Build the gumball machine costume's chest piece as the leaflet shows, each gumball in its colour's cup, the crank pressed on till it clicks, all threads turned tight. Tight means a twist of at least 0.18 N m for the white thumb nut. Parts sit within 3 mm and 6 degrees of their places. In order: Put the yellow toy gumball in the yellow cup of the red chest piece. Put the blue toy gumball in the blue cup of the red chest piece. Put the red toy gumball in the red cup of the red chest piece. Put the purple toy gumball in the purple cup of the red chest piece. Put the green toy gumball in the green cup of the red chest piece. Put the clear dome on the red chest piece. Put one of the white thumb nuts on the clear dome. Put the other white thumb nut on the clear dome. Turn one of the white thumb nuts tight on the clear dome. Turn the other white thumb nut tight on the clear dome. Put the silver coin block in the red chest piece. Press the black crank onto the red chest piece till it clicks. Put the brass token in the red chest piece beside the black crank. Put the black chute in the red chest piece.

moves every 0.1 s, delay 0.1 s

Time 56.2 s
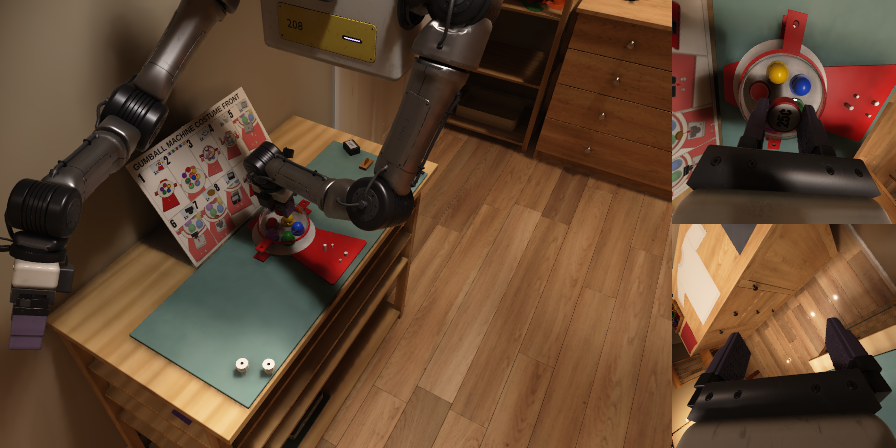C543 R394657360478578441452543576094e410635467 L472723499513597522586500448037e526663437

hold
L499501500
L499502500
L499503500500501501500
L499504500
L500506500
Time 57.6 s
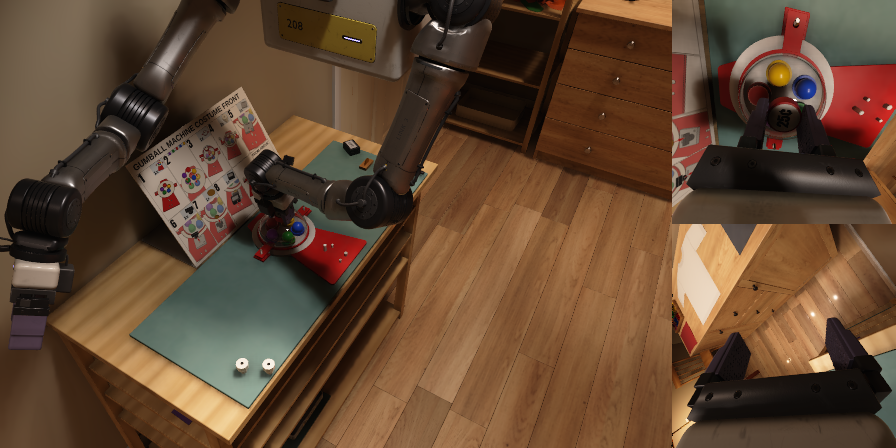C543 R394657360478578441452543576094e410635467 L471729499513597522585501448037e526663439

hold
L500501500
hold
hold
L500501500500500500511
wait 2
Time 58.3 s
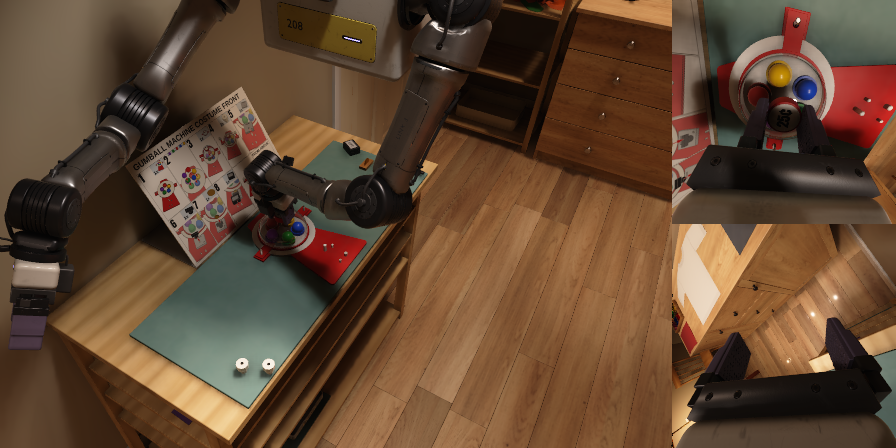C543 R394657360478578441452543576094e410635467 L471729499513597521585500448037e526663439

hold
hold
hold
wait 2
L500494498
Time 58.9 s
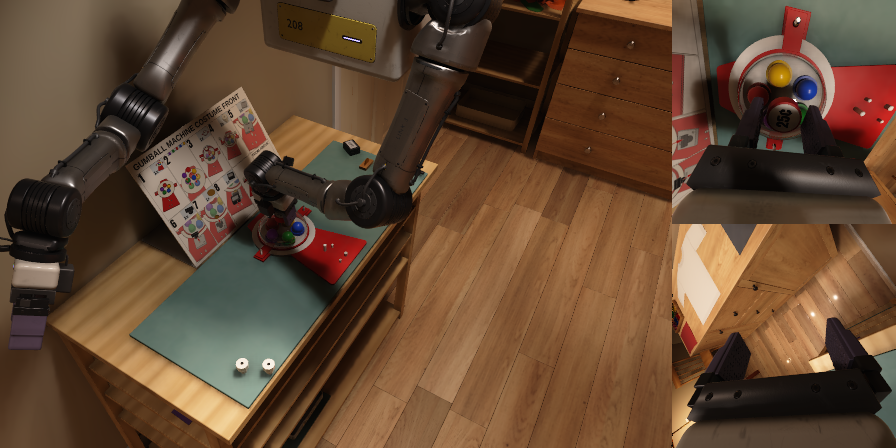C543 R394657360478578441452543576094e410635467 L471730499513597521585500448048e526663439

L499487494500499501500
L497480483498498505500
L497478471496496509500
L497482455493494513500
